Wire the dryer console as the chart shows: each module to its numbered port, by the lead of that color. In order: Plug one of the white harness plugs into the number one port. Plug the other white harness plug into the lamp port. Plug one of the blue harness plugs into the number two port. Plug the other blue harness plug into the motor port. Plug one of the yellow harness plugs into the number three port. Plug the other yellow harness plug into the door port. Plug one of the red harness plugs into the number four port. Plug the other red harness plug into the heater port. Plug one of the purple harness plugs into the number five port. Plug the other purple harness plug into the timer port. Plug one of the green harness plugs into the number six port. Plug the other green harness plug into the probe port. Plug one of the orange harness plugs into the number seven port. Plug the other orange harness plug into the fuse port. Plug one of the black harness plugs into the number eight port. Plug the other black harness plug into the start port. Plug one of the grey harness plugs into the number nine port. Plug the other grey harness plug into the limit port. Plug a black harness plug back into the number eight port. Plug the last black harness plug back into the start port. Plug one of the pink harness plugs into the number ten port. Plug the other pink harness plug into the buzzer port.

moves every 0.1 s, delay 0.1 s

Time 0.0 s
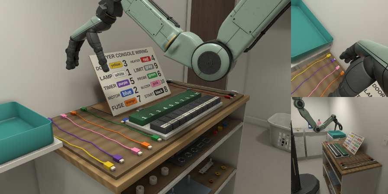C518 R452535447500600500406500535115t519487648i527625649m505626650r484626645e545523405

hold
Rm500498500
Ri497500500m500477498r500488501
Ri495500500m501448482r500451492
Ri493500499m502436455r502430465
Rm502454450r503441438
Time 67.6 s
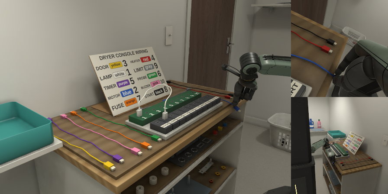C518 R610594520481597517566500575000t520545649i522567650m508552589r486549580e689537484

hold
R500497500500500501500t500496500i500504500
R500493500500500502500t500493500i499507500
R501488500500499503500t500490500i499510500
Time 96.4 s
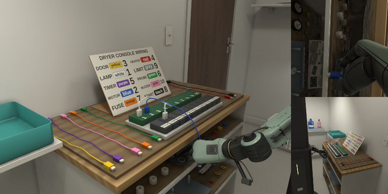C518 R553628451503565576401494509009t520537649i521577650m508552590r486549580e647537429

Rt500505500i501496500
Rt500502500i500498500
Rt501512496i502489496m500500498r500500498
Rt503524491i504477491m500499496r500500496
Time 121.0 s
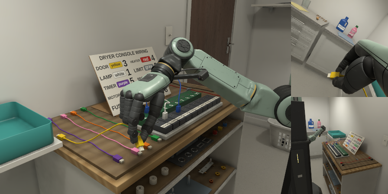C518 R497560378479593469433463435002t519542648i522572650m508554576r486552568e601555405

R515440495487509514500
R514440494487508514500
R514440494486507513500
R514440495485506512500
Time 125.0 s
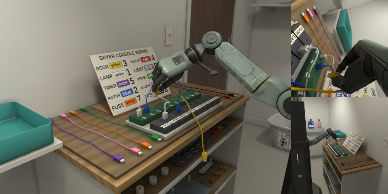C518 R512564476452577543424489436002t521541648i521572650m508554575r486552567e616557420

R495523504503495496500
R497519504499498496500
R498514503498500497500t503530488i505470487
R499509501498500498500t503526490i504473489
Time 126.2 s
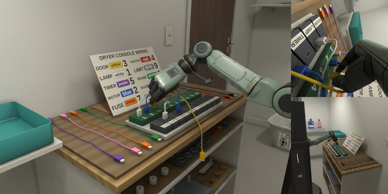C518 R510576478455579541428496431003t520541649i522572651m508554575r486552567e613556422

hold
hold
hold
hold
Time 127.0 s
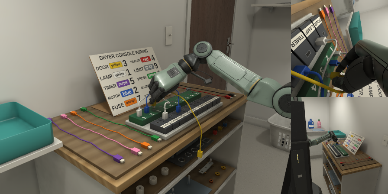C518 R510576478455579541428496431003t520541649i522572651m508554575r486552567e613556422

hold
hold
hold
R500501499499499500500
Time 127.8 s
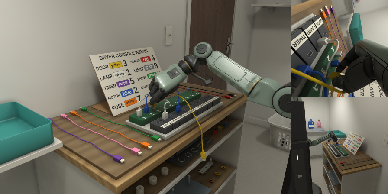C518 R510577478455580540429495430003t519541649i522572651m508554575r486552567e613556422

R500504500499501500500
R500505500499502501500
R500504500499502502500
R501503500499501501500t502518494i502481493
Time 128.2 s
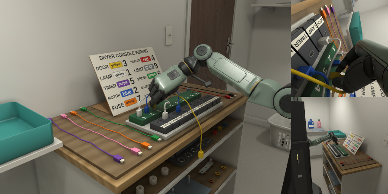C518 R510578478455579540428494431003t519541649i522572651m508554575r486552567e614556421

R500503500499501500500t503521493i503478492r500500501
Rt503524491i504475490
Rt504528489i505472488
Rt505531488i506469487
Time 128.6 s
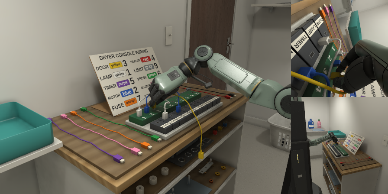C518 R510578478455580540427492432002t518542648i521572650m508554575r486552568e614556421

Rt506533486i506466484
Ri503465484
Rt506533486
hold
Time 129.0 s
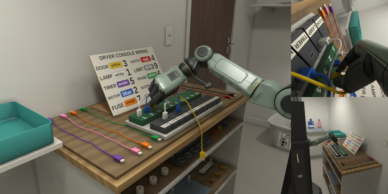C518 R510578478455580540427492432001t517543648i521572650m508554575r486552568e614557421

hold
hold
hold
hold
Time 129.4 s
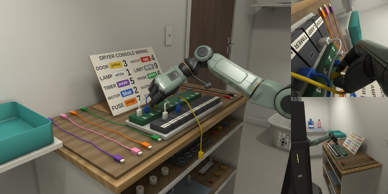C518 R510578478454580540427492432001t517543648i522572651m508554575r486552568e614557421

hold
hold
R501503501499501501500
R501504501499501502500
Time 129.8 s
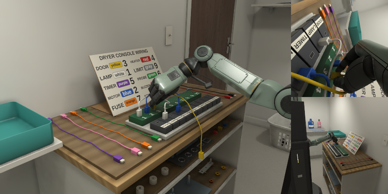C518 R510578478454580540427492432001t517543648i522572651m508554575r486552568e614557421

R501506501498502502500
R501507501498502502500
R501509502498502502500
R500510502498502502500
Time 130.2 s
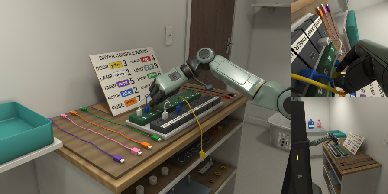C518 R510579478452579539426487435001t515544648i522573651m508554575r486552568e616557420

R500510502
hold
R500508502
hold
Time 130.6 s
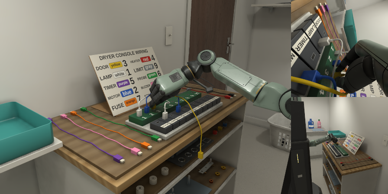C518 R510580478451578539425484436000t515544647i522573651m508554575r486552568e617557419

hold
hold
hold
hold
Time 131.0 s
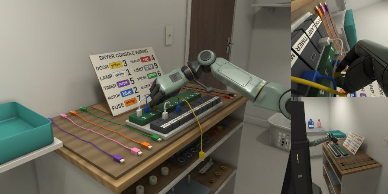C518 R510580478451578539425484436000t515544647i522573651m508554575r486552568e617557419

hold
hold
hold
hold
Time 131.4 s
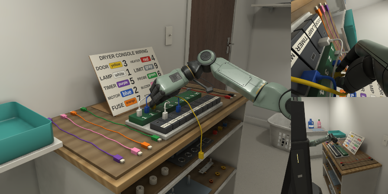C518 R510580478451578539425484436000t515544647i522573651m508554575r486552568e617557419

hold
hold
hold
hold
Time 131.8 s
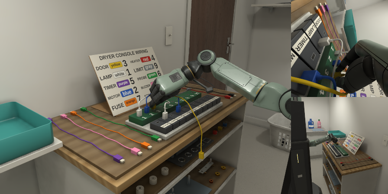C518 R510580478451578539425484436000t515544647i522573651m508554575r486552568e617557419

hold
R500509502499500499500
R500510502
R500512503499500500500
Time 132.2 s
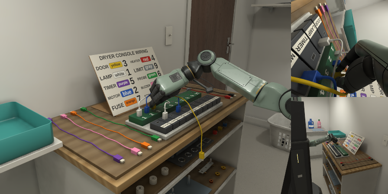C518 R510580477451578538425484436000t514544647i522573651m508554575r486552568e617557419

R500513503
R500514502498500500500
R500516503498500500500
R500517503498500500500
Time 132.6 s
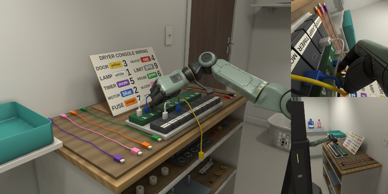C518 R510581478449578537425481436000t512545647i522573651m508554575r486552568e618558419

R499513503
hold
hold
hold
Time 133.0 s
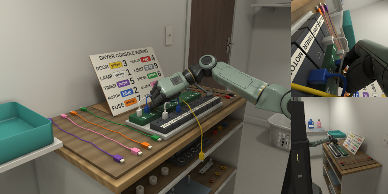C518 R510583478448577536426479437000t510546646i522573651m508554575r486552568e618558419

hold
hold
hold
hold
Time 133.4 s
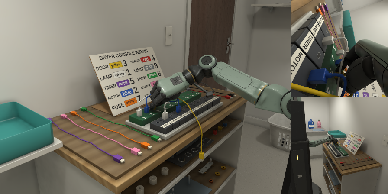C518 R510583478448577536426479437000t510546646i522573651m508554575r486552568e618558419

hold
hold
hold
hold
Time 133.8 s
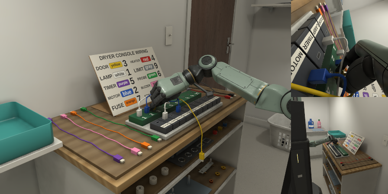C518 R510583478448577536426479437000t510546646i522573651m508554575r486552568e618558419

hold
hold
R499511502499500499500
R499512502
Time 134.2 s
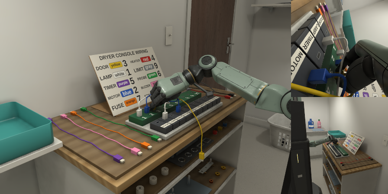C518 R510583478448577536426479437000t510546646i522573651m508554575r486552568e618558419

R500514502
R499515502499500499500
R499516502
R499517503499500499500
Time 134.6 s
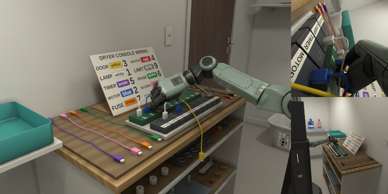C518 R510583478447577535426477437000t509547646i522573651m508554575r486552568e618558419

R499519503
R499520503499500498500
hold
hold
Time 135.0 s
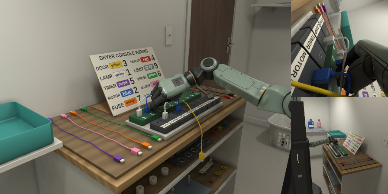C518 R511583478445576535426475437000t509547646i522574651m508554575r486552568e619558419

hold
R499509501t514528489m500500501
R500500500t513519494i504472489m500500502r500498502
R499499500t511502500i501490496m500499505r500497508
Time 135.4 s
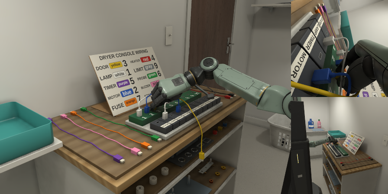C518 R511583478446577534426476437000t509546646i522573651m508554576r486552568e619558418

R500499501t509491502i500502499m500499512r500498507
R501500500t510491502i500505500m500499507r500499507
Rt509492502i499505500m500500504r500499506
R502500499500500500500t508492502m500500503
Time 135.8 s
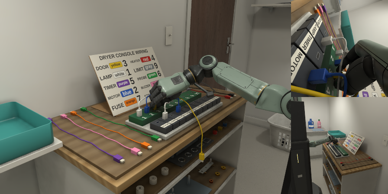C518 R511582478447577535426477437006t515539648i521576650m508552585r487549576e619558419

R504498497501500501500t508492502i499501500m500499504
R508493495502500502500m499500503
R511486493504500503500t506495501i500499500m499500502
R514476491507501505500t501499500
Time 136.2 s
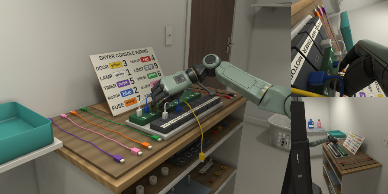C518 R513579476445575536426477437014t523532650i520578650m508552589r487548580e621559417

R517469488509501507500t497503499
R520466486511501508500t496504499
R523467485512501508500
R528479483510502506500
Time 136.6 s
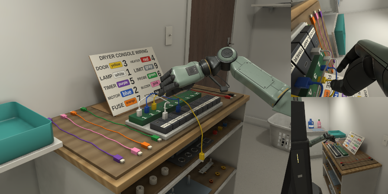C518 R521565471439563548428479434011t521534649i521578650m508552589r487548580e629561408

R534494481507504503500
R540510479504505500500
R545522477502505497500
R547529476500506496500
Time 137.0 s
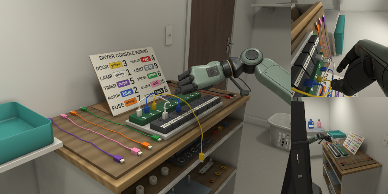C518 R537564463440557557424483437011t520535649i521578650m508552589r487548580e642562393

R548531476499507494500
R547533476499507493500
R543533478498507493500
R535536482497506493500
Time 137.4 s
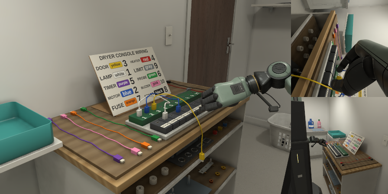C518 R558578453451562561417489445011t520535649i521578650m508552589r487548580e657556370

R526540487497504492500
R515544492497501492500
R507545496498500493500
R502541499498499494500
